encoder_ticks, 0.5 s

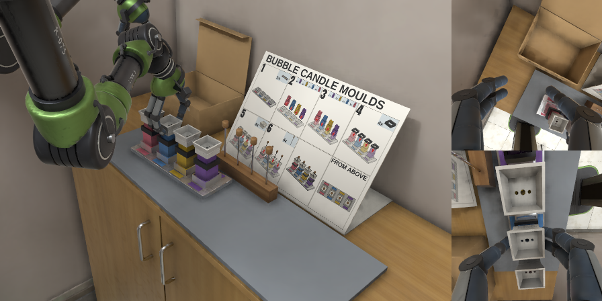R joints -33 11 90 -24 -69 -141, 531 20 122, -1 0 -100, -100 7 1, 42, tips 0 -29 145, 12 29 147, -12 29 147. L joints 8 20 96 39 -96 100, 640 234 241, 26 5 -97, 22 -98 0, 62, tips 0 40 145, 12 -39 147, -12 -39 146. Torso joints 837. Base. Camera -136 -716 678, 65 54 -54, 65 -76 3
1676,2173,3074,1779,1259,440,42,0,-29,145,12,29,147,-12,29,147,2141,2278,3139,2494,959,3188,62,0,40,145,12,-39,147,-12,-39,146,837,0,0,2048

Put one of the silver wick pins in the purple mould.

1682,2178,3127,1786,1206,416,62,0,-40,145,12,39,147,-12,39,147,2141,2278,3139,2494,959,3188,62,0,40,145,12,-39,147,-12,-39,147,837,0,0,2048
